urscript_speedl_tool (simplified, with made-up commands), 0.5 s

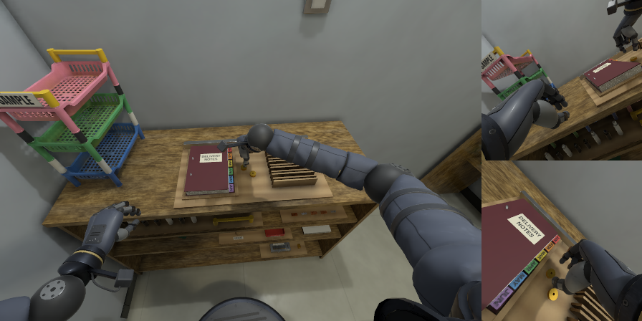R 11 546 491, 0 100 0, -26 0 97, 20, tips 15 23 124, 15 71 126, 6 43 74, -10 40 66, -21 39 60. L -292 511 241, 7 82 57, 7 56 -82, 8, tips 15 -35 124, 21 -58 126, 4 -58 125, -12 -59 122, -28 -61 109. Base. Head -8 48. Camera 612, 0 75 66, 100 0 0

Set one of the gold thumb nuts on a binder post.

right: speedl(in_tool([0.000, 0.000, 0.024, 0.00, 0.00, 0.00]), a=5)
right: rq_move(204)
right: set_thumb([0.000, 0.000, 0.000])
right: set_index([0.000, 0.000, 0.000])
right: set_middle([0.000, 0.000, 0.000])
right: set_ring([0.000, 0.000, 0.000])
right: set_little([0.000, 0.000, 0.000])
left: speedl(in_tool([0.000, 0.000, 0.000, 0.00, 0.00, 0.00]), a=5)
left: rq_move(233)
left: set_thumb([0.000, 0.000, 0.000])
left: set_index([0.000, 0.000, 0.000])
left: set_middle([0.000, 0.000, 0.000])
left: set_ring([0.000, 0.000, 0.000])
left: set_little([0.000, 0.000, 0.000])
set_base([0.000, 0.000, 0.000])
set_head([0.00, 0.00])
